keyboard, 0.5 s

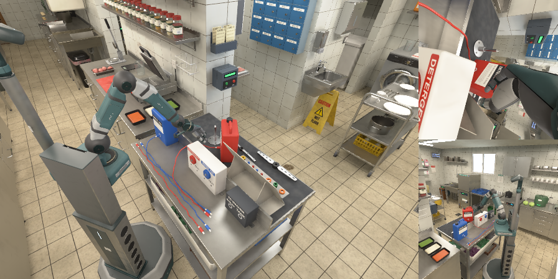R -20 897 1075, 65 70 -31, 25 19 95, 9, tips 15 30 124, 15 65 125, 6 43 74. Base. Camera 1138, 0 64 77, 100 -1 0

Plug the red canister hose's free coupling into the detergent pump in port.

> a8 r2 s124 i4 e15 l1 z2
